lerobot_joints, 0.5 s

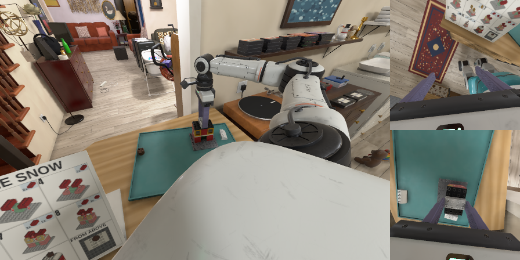R joints 61 93 -62 93 91 -89 -42, 354 -573 122, -1 0 -100, 67 -75 0, 62. L joints -2 128 44 119 -37 99 -130, 269 258 383, 0 0 -100, 0 -100 0, 128. Torso joints 374. Base. Head -60 40. Camera 112 -74 533, 38 -66 -65, -87 -50 0
{"right_j1.pos": 60.6, "right_j2.pos": 93.0, "right_j3.pos": -61.7, "right_j4.pos": 92.5, "right_j5.pos": 91.2, "right_j6.pos": -89.3, "right_j7.pos": -41.9, "right_grip.pos": 49, "left_j1.pos": -2.3, "left_j2.pos": 127.8, "left_j3.pos": 44.4, "left_j4.pos": 119.5, "left_j5.pos": -36.8, "left_j6.pos": 98.9, "left_j7.pos": -129.5, "left_grip.pos": 100, "t1.pos": 374.2, "forward.pos": 0.0, "left.pos": 0.0, "turn_left.pos": 0.0, "pan.pos": -60.2, "tilt.pos": 40.2}

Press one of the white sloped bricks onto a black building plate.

{"right_j1.pos": 60.8, "right_j2.pos": 93.0, "right_j3.pos": -61.5, "right_j4.pos": 92.5, "right_j5.pos": 91.1, "right_j6.pos": -89.7, "right_j7.pos": -41.9, "right_grip.pos": 60, "left_j1.pos": -2.3, "left_j2.pos": 127.8, "left_j3.pos": 44.4, "left_j4.pos": 119.5, "left_j5.pos": -36.8, "left_j6.pos": 98.9, "left_j7.pos": -129.5, "left_grip.pos": 100, "t1.pos": 374.1, "forward.pos": -0.2, "left.pos": 0.0, "turn_left.pos": 0.0, "pan.pos": -60.1, "tilt.pos": 40.2}
